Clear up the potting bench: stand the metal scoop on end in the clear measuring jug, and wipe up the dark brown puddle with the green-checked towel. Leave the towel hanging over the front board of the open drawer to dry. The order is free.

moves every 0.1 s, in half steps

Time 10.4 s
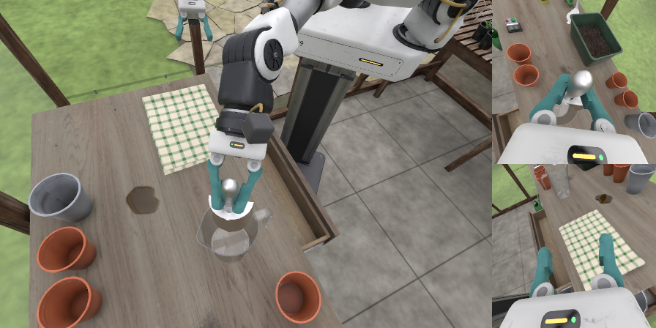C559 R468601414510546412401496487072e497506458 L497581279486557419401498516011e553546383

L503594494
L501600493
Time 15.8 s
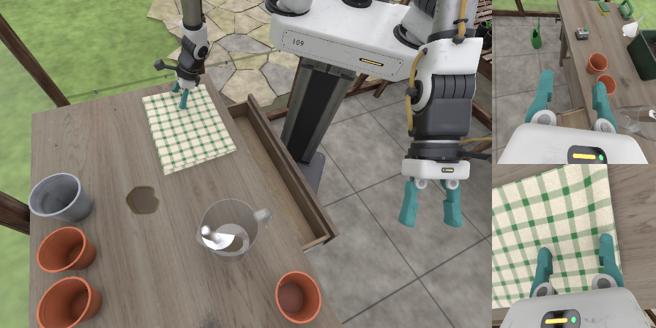C559 R448654407461591482459500591072e480529407 L576589279501558419400500499059e578507380

R496522499e498528479
hold
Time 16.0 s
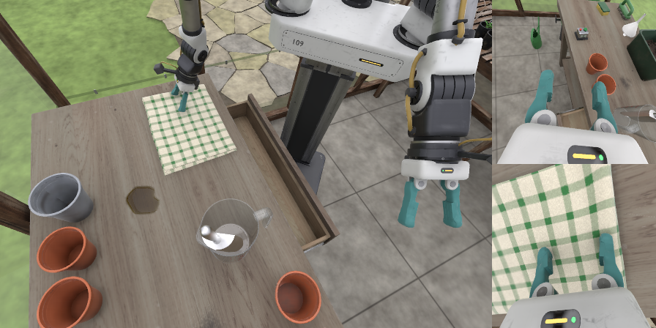C559 R448656407461591482459500591072e479532404 L576589278501558419400500499059e578507380

hold
hold
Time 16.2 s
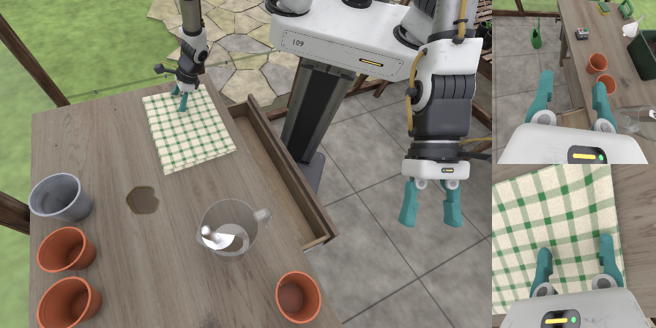C559 R448656407461591482459500591072e479532404 L576589279501558419400500499059e578507380

hold
R503500500
